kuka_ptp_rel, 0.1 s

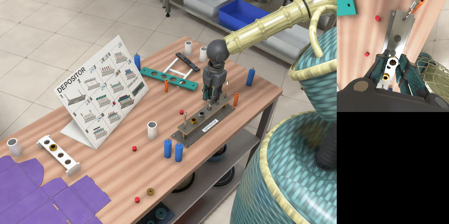R joints 140 60 25 127 -82 -62 -36, 568 -353 142, 0 0 -100, -100 4 0, 26. Torso joints 660. Base. Camera 20 527 1106, 46 -52 -72, -73 -68 2

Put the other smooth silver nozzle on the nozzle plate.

PTP_REL {A1 -0.15, A2 0.00, A3 -0.15, A4 0.02, A5 -0.20, A6 0.23, A7 0.06}
GRIP(0.2)
